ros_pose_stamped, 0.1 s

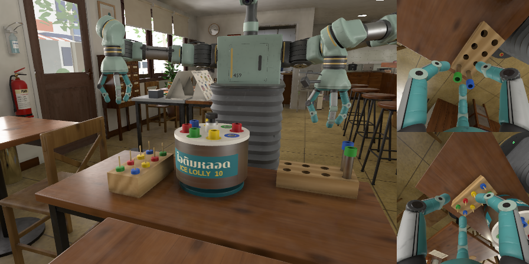R 439 -439 1009, 0 1 -100, -16 99 1, 56, tips 0 -36 147, 31 18 147, -31 18 147. L 441 272 962, 0 -1 -100, -51 -86 0, 57, tips 0 36 146, 32 -18 147, -31 -18 146. Base. Camera 1276 108 1129, -93 -26 -25, -27 96 -1
right_pose: {position: {x: 0.4392, y: -0.4386, z: 1.0085}, orientation: {x: -0.081, y: 0.997, z: 0.003, w: 0.002}}
right_gripper: {position: 0.0560}
right_thumb: {thumb_x: 0.0000, thumb_y: -0.0360, thumb_z: 0.1466}
right_index: {index_x: 0.0315, index_y: 0.0177, index_z: 0.1465}
right_middle: {middle_x: -0.0312, middle_y: 0.0178, middle_z: 0.1467}
left_pose: {position: {x: 0.4409, y: 0.2719, z: 0.9624}, orientation: {x: 0.964, y: -0.267, z: 0.003, w: 0.003}}
left_gripper: {position: 0.0566}
left_thumb: {thumb_x: 0.0000, thumb_y: 0.0363, thumb_z: 0.1465}
left_index: {index_x: 0.0318, index_y: -0.0182, index_z: 0.1468}
left_middle: {middle_x: -0.0311, middle_y: -0.0179, middle_z: 0.1464}
base: {forward: 0.0000, left: 0.0000, turn_left: 0.000}

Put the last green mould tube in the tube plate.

right_pose: {position: {x: 0.4391, y: -0.4382, z: 1.0087}, orientation: {x: -0.081, y: 0.997, z: 0.003, w: 0.002}}
right_gripper: {position: 0.0561}
right_thumb: {thumb_x: 0.0000, thumb_y: -0.0356, thumb_z: 0.1459}
right_index: {index_x: 0.0317, index_y: 0.0179, index_z: 0.1466}
right_middle: {middle_x: -0.0304, middle_y: 0.0181, middle_z: 0.1462}
left_pose: {position: {x: 0.4226, y: 0.3390, z: 0.9364}, orientation: {x: 0.964, y: -0.266, z: 0.000, w: 0.001}}
left_gripper: {position: 0.0568}
left_thumb: {thumb_x: 0.0000, thumb_y: 0.0358, thumb_z: 0.1465}
left_index: {index_x: 0.0314, index_y: -0.0178, index_z: 0.1468}
left_middle: {middle_x: -0.0313, middle_y: -0.0179, middle_z: 0.1463}
base: {forward: -0.0001, left: -0.0001, turn_left: 0.000}
